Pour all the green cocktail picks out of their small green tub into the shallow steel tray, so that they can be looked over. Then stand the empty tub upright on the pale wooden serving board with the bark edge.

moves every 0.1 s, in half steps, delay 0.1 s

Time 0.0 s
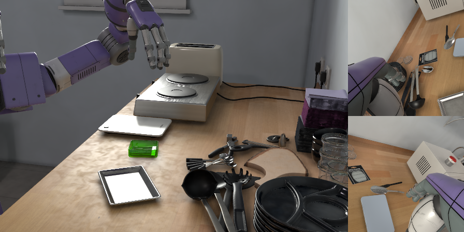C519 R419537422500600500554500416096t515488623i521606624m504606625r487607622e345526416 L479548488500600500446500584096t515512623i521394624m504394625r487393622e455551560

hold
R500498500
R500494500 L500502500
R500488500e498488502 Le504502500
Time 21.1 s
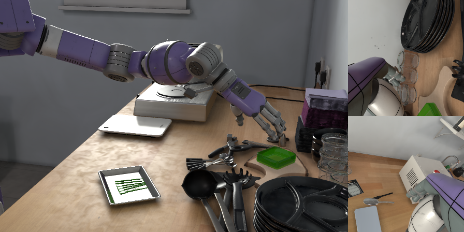C519 R419497422500600500554500416096t515488623i521606624m504606625r487607622e341484426 L552592494544582536438500578096t515512623i521394624m504394625r487393622e460562543

done
